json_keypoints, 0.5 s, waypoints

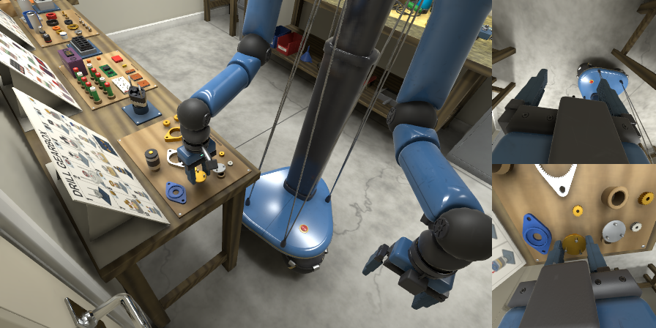R 490 -140 852, 0 0 -100, -99 16 0, 42. L 477 404 923, 0 0 -100, 0 -100 0, 94. Base. Camera 832 242 1484, -56 -36 -75, -61 79 7
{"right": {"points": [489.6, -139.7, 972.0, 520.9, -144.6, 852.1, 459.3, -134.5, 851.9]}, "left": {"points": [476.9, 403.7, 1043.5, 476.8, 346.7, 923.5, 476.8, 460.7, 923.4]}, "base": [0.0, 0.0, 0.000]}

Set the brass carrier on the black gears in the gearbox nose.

{"right": {"points": [448.7, -302.3, 1037.5, 474.4, -302.7, 917.5, 423.2, -302.1, 917.5]}, "left": {"points": [476.5, 403.6, 1043.7, 476.5, 346.6, 923.7, 476.5, 460.6, 923.7]}, "base": [0.0, -0.1, 0.000]}
